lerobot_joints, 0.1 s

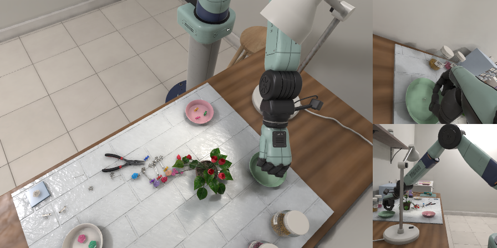R joints 17 51 -13 81 7 3 7, 672 -325 39, 15 -10 -98, 81 -56 18, 0, tips 17 39 105, 19 52 107, 7 44 68, -10 42 61, -22 40 55. Camera 660 -637 606, -37 31 -88, 59 81 4
{"j1.pos": 17.2, "j2.pos": 50.7, "j3.pos": -13.4, "j4.pos": 80.6, "j5.pos": 7.0, "j6.pos": 2.9, "j7.pos": 6.9, "grip.pos": 0, "thumb_x.pos": 16.9, "thumb_y.pos": 39.1, "thumb_z.pos": 105.0, "index_x.pos": 19.3, "index_y.pos": 52.3, "index_z.pos": 107.3, "middle_x.pos": 6.6, "middle_y.pos": 43.9, "middle_z.pos": 68.3, "ring_x.pos": -10.2, "ring_y.pos": 41.5, "ring_z.pos": 60.9, "little_x.pos": -21.5, "little_y.pos": 39.8, "little_z.pos": 55.0}

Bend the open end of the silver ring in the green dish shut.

{"j1.pos": 21.6, "j2.pos": 45.7, "j3.pos": -7.6, "j4.pos": 92.1, "j5.pos": 2.6, "j6.pos": -16.9, "j7.pos": 4.3, "grip.pos": 11, "thumb_x.pos": 16.9, "thumb_y.pos": 26.1, "thumb_z.pos": 106.9, "index_x.pos": 17.3, "index_y.pos": 69.3, "index_z.pos": 108.3, "middle_x.pos": 6.6, "middle_y.pos": 42.9, "middle_z.pos": 71.6, "ring_x.pos": -10.2, "ring_y.pos": 40.5, "ring_z.pos": 65.9, "little_x.pos": -20.5, "little_y.pos": 37.8, "little_z.pos": 58.0}
